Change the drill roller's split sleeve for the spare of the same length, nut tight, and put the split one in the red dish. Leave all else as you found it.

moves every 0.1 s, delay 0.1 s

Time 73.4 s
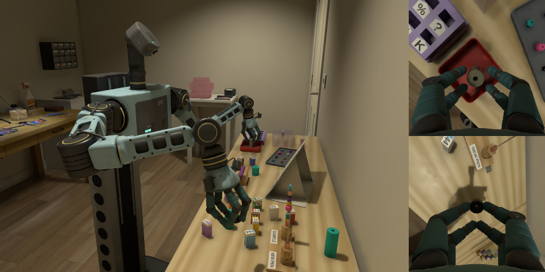C517 R519603410527594479574466443018t519483630i519517631m481506627r481493627e428564421 L570626660521597513555500417033t519524631i519475631m481475631r481524631e492608636

L496454488500503500500e499470529
L493461471500509499500e493473526
L489473454500515499500e487479522
L487486442500519498500e483482519
L485495436500520498500e483483517
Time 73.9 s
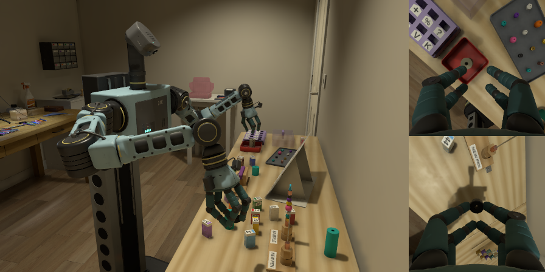C517 R519603410527594479574466443018t519483630i519517631m481506627r481493627e428564421 L568612649524596512545500411033t519524631i519475631m481475631r481524631e490599645

L484500434499521499500e488487512
L483501433499521499500
L484501433498521499500
L484500433498521498500
L484500434499521498500
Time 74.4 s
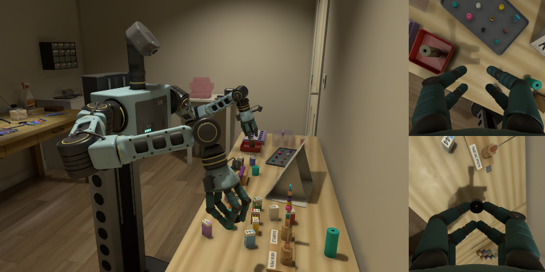C517 R519603410527594479574466443018t519483630i519517631m481506627r481493627e428564421 L561611617529596504513500401033t519524631i519475631m481475631r481524631e487594650

L484500434499521499500
L484500434499521500500
L484500433499521500500
L483500433499521500500
L483500438499520500500
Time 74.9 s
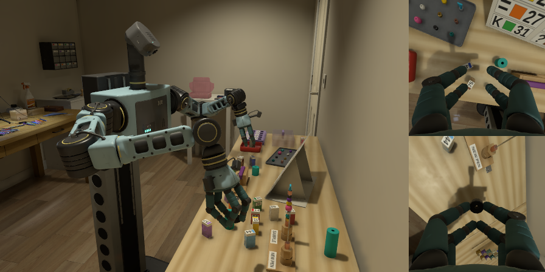C517 R519603410527594479574466443018t519483630i519517631m481506627r481493627e428564421 L555611590531595496485501401033t519524631i519475631m481475631r481524631e495588650

L485500448499516501500e537444496
L488500460500512501500e531460492
L490500467500510501500e526498482
L490500462499511501500
L488500450500514502500
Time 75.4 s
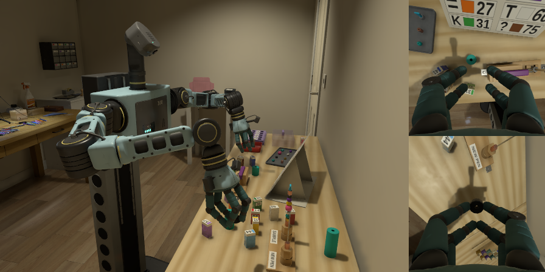C517 R519603410527594479574466443018t519483630i519517631m481506627r481493627e428564421 L549612568528595491463502407033t519524631i519475631m481475631r481524631e512576645

L485500439501517502500
L483499434502519502500
L482498433502519501500
L482498435502518502500
L482498435502517502500
